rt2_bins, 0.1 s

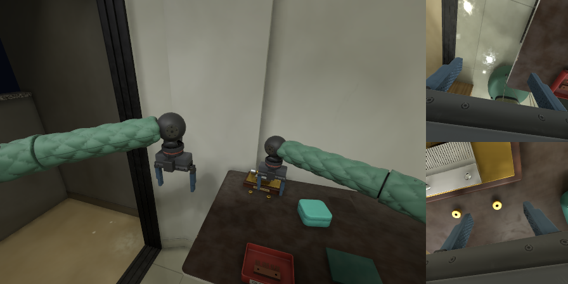R 890 -18 801, 0 0 -100, -14 -99 0, 84. L 644 302 934, 0 0 -100, 0 -100 0, 110. Camera 152 29 1330, 88 26 -40, 28 -96 0

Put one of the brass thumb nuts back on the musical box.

0 128 128 128 128 128 128 60 128 128 128 128 128 128 0
